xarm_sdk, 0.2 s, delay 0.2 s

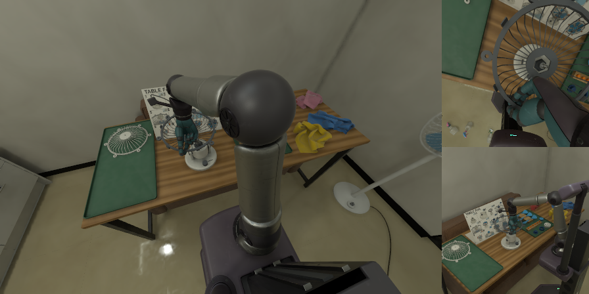R 389 174 236, -74 28 -62, 58 -21 -79, 2, tips 15 37 124, 23 53 125, 6 53 125, -10 43 56, -22 42 51. Base. Camera 13 132 707, 59 -18 -79, -30 -95 0
arm.set_servo_cartesian([389.4, 174.0, 236.2, -128.0, -0.2, 69.7])
arm.set_gripper_position(14)
arm.move_thumb(15.2, 36.7, 123.8)
arm.move_index(22.9, 53.3, 125.3)
arm.move_middle(6.0, 53.5, 125.1)
arm.move_ring(-10.0, 42.5, 55.5)
arm.move_little(-21.9, 41.8, 50.7)
base.move(0.0, 0.0, 0.0)

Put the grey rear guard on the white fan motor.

arm.set_servo_cartesian([392.3, 140.6, 233.0, -127.9, -0.1, 68.6])
arm.set_gripper_position(0)
arm.move_thumb(19.0, 55.2, 116.9)
arm.move_index(20.7, 42.3, 120.8)
arm.move_middle(5.5, 44.3, 120.9)
arm.move_ring(-10.0, 43.5, 55.5)
arm.move_little(-21.5, 41.8, 50.6)
base.move(-0.1, -0.2, 0.0)
